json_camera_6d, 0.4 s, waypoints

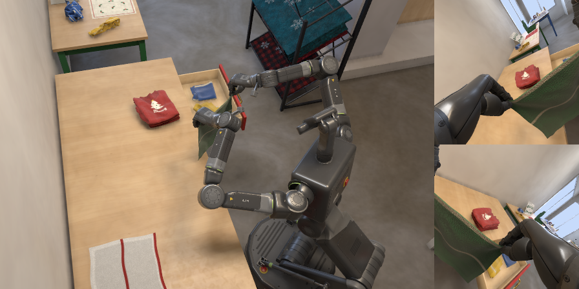R 71 -247 1871, -33 47 82, -83 -56 -1, 0, tips 15 42 125, 25 49 125, 4 50 126, -13 47 121, -28 49 109. L -68 -98 1743, -30 39 87, 66 74 -10, 0, tips 14 -43 125, 21 -52 126, 4 -51 126, -13 -47 122, -27 -48 109. Base. Camera 2383, 6 -62 -78
{"right": {"position": [0.071, -0.247, 1.871], "rotation": [-0.455, 0.684, -0.571, -0.827, -0.562, -0.014], "gripper": 0.000, "thumb": [0.015, 0.042, 0.125], "index": [0.025, 0.049, 0.125], "middle": [0.004, 0.050, 0.126], "ring": [-0.013, 0.047, 0.121], "little": [-0.028, 0.049, 0.109]}, "left": {"position": [-0.068, -0.098, 1.743], "rotation": [0.686, -0.545, 0.482, 0.661, 0.744, -0.100], "gripper": 0.000, "thumb": [0.014, -0.043, 0.125], "index": [0.021, -0.052, 0.126], "middle": [0.004, -0.051, 0.126], "ring": [-0.013, -0.047, 0.122], "little": [-0.027, -0.048, 0.109]}, "base": [0.000, 0.000, 0.000]}

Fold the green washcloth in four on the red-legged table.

{"right": {"position": [0.072, -0.247, 1.871], "rotation": [-0.455, 0.684, -0.570, -0.827, -0.562, -0.013], "gripper": 0.000, "thumb": [0.017, 0.065, 0.115], "index": [0.020, 0.037, 0.120], "middle": [0.005, 0.043, 0.123], "ring": [-0.013, 0.047, 0.121], "little": [-0.028, 0.049, 0.109]}, "left": {"position": [-0.068, -0.097, 1.743], "rotation": [0.687, -0.546, 0.480, 0.661, 0.744, -0.100], "gripper": 0.000, "thumb": [0.017, -0.066, 0.114], "index": [0.019, -0.038, 0.121], "middle": [0.005, -0.044, 0.123], "ring": [-0.013, -0.047, 0.122], "little": [-0.028, -0.049, 0.109]}, "base": [0.002, 0.001, -0.014]}
